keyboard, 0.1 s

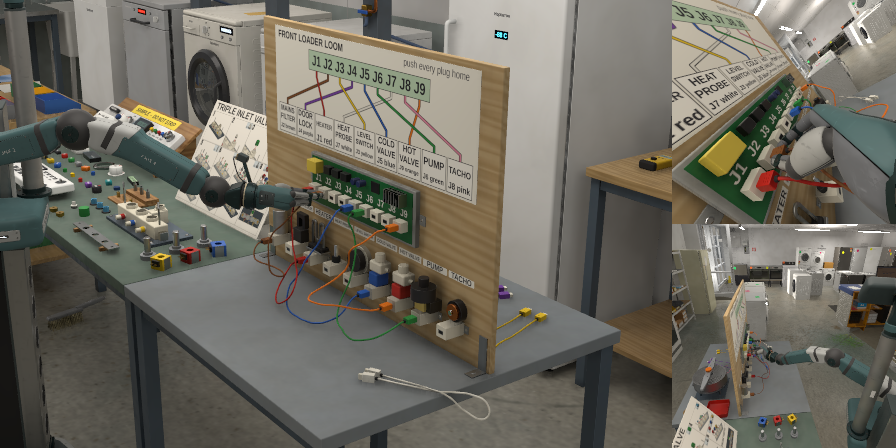R -56 739 2328, 85 12 51, 52 1 -86, 2, tips 14 37 123, 16 63 126, 6 45 62. Base. Camera 995, 0 33 94, 100 1 0

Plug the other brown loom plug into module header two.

> thumb -1 -11 2 index -1 11 2 middle 0 -1 3
